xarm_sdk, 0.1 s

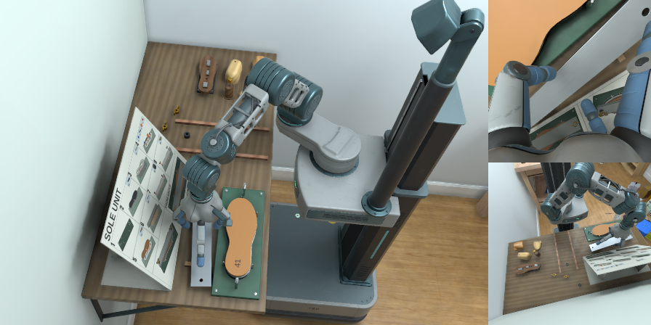R 447 283 64, 0 0 -100, 100 10 0, 63, tips 0 -41 157, 124 0 139, 0 41 157, -124 0 138. Base. Camera 364 986 1357, -1 -58 -81, -100 -7 7
arm.set_servo_cartesian([446.9, 283.0, 63.6, 180.0, 0.2, 95.7])
arm.set_gripper_position(333)
arm.move_thumb(0.0, -40.7, 157.2)
arm.move_index(123.6, 0.0, 138.5)
arm.move_middle(0.0, 41.1, 157.4)
arm.move_ring(-123.8, 0.0, 138.4)
base.move(0.0, 0.0, 0.0)

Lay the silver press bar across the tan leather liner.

arm.set_servo_cartesian([447.0, 283.2, 41.5, 179.9, 0.1, 95.7])
arm.set_gripper_position(335)
arm.move_thumb(0.0, -40.9, 157.2)
arm.move_index(123.9, 0.0, 138.2)
arm.move_middle(0.0, 41.5, 157.5)
arm.move_ring(-123.9, 0.0, 138.2)
